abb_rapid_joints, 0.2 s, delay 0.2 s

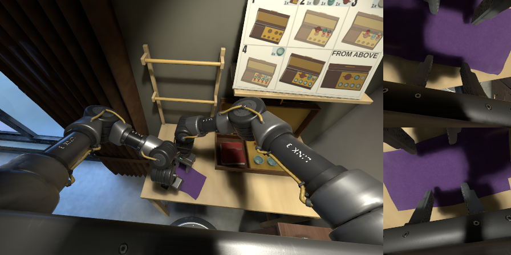R joints 76 -15 -123 66 -54 9 19, 421 78 43, -19 9 -98, 41 91 0, 50. L joints 66 15 -115 116 -68 -43 163, 341 108 44, 15 -7 -99, -41 -91 0, 50. Torso joints 889. Base. Head 5 52. Camera 126 7 758, 62 5 -78, 8 -100 0
T_ROB_R: MoveAbsJ [75.7,-14.7,-122.9,66.2,-54.0,9.5,19.3], vmax, fine, tool0;
T_ROB_R: g_MoveTo 50.0;
T_ROB_L: MoveAbsJ [66.5,15.3,-115.1,115.8,-67.7,-43.2,163.2], vmax, fine, tool0;
T_ROB_L: g_MoveTo 50.3;
Set_torso [888.7];
Set_base [0.0,0.0,0.0];
Set_head [4.5,51.5];

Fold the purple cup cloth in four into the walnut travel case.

T_ROB_R: MoveAbsJ [71.5,-15.2,-121.7,61.1,-55.4,7.4,14.4], vmax, fine, tool0;
T_ROB_L: MoveAbsJ [63.7,16.1,-115.6,111.9,-63.3,-44.5,157.2], vmax, fine, tool0;
Set_base [0.1,0.0,0.0];
